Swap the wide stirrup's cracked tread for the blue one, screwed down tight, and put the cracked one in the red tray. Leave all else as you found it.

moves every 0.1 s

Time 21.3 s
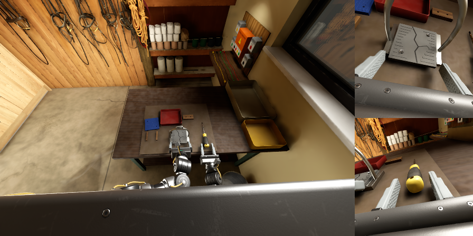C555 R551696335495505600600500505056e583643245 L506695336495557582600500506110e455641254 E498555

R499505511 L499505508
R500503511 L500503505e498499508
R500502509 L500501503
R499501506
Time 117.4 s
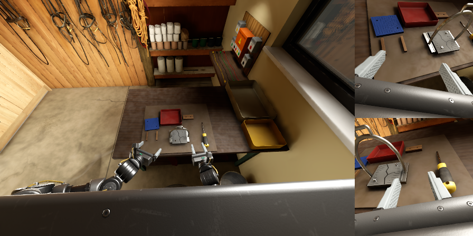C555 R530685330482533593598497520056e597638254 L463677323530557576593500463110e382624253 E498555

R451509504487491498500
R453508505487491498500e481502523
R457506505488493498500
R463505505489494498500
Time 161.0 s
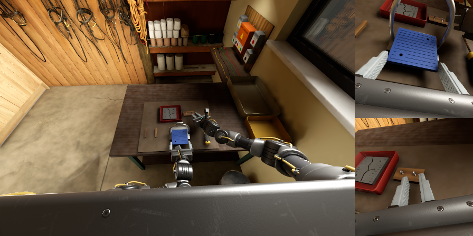C555 R531680385463545581591500542021e602621293 L506681331494547588600501507101e453641255 E498555

L499503512e503500497
L499503514
L499503513
L499502510
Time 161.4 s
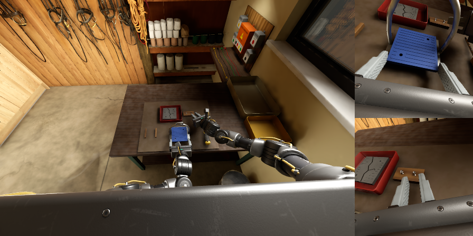C555 R531680385463545581591500542021e602621293 L506682336494547588600501507101e453641255 E498555

L500501505500500499500
hold
hold
hold
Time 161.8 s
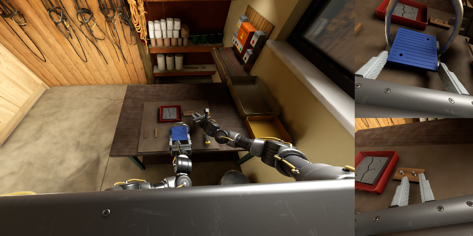C555 R531680385463545581591500542021e602621293 L506683338494548588600500507101e453640256 E498555

L500501499
L500503500
L500504500
L500505500
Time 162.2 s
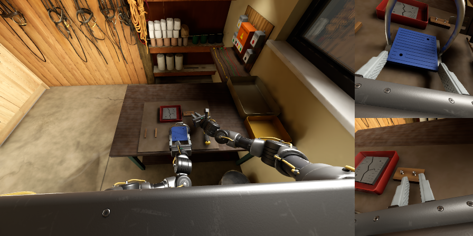C555 R531680385463545581591500542021e602621293 L506684338494547588600500507101e454640256 E498555

L500504500
L500502501
L500501502
L499500502
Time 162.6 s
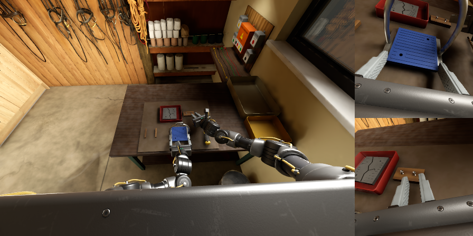C555 R531680385463545581591500542021e602621293 L506685338494547588600500507101e454640256 E498555

hold
hold
hold
L500501500500499500510
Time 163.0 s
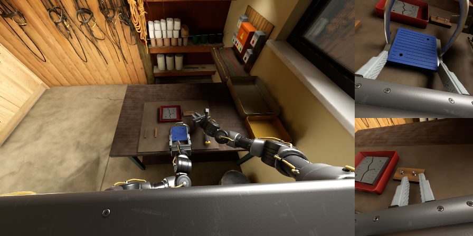C555 R531680385463545581591500542021e602621293 L506685338494547588600500507101e454640256 E498555

hold
L500501500500500500500
hold
hold
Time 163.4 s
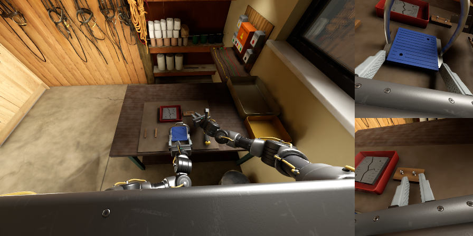C555 R531680385463545581591500542021e602621293 L506685338494547588600500507110e454640256 E498555

L500499500
hold
hold
hold
R500501500 L500499500
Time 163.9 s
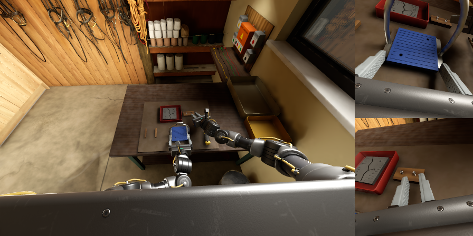C555 R531680385463545581591500542021e602621293 L506685338494547588600500507110e454640256 E498555

Re497497500 L500495500e501495500
Re493493499 L500490500e501490500
Re491491499 L500486500e500485500
Re489490498 L500485499e500484500
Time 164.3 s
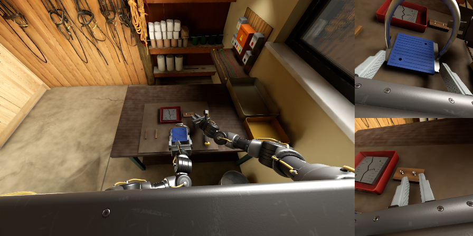C555 R531685385462545581591501542021e600624293 L506685339494547588600500507110e454641256 E498555

Re489489499 L500484500e500483500
Re489489499 L499485500e500484500
R500499500e491491499 L500487500e500487500
Re495494499 L500492500e500492500
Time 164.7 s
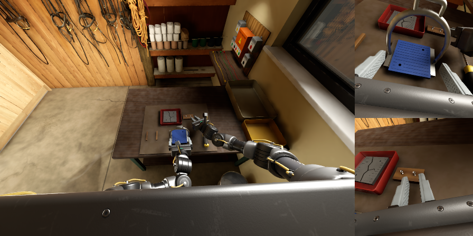C555 R531691385463545581591500542021e596625292 L506685339494547588600500507110e454641256 E498555

hold
hold
hold
hold
R497502504 L499499497
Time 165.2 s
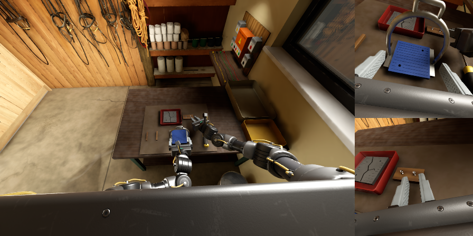C555 R531691385463545581591500542021e595625292 L506685339494547588600500507110e454640256 E498555

R495504509 L496499494500501500500
R493506514500500499500 L489498491499503500500
R491508517 L480496488498505500500
R492507515 L470493487498508500500
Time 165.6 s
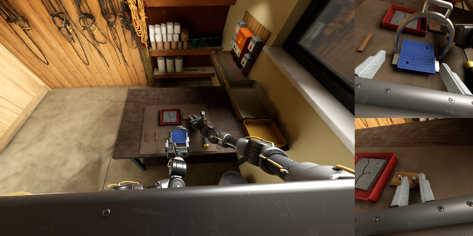C555 R528694391463546581591500542021e587625295 L500684334499549587600500501110e446642254 E498555

R494504510 L462491486498511500500
R497502507 L458490486497513500500
R498501504 L457490487497513500500
L456490487497513500500
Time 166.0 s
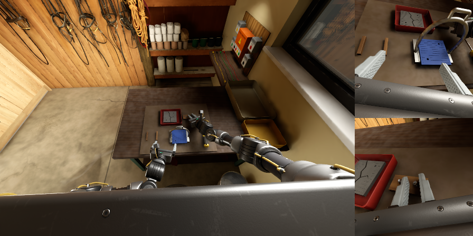C555 R527695394463546581591500542021e582625298 L482680328515553583599500483110e416640253 E498555

L457491487497513501500e425472505
L460491488497512501500e433468507
R500501499501500500500 L466493490498510501500
L476495493498508500500
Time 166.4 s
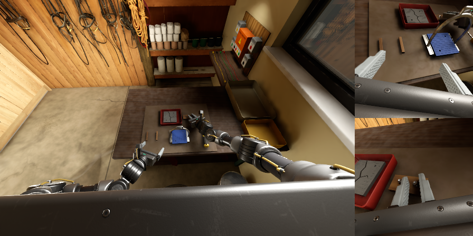C555 R527696394463545581591499542021e582625298 L466676323527557578594500467110e388628254 E498555

R501500500 L486497496499505500500
L494498498
hold
hold
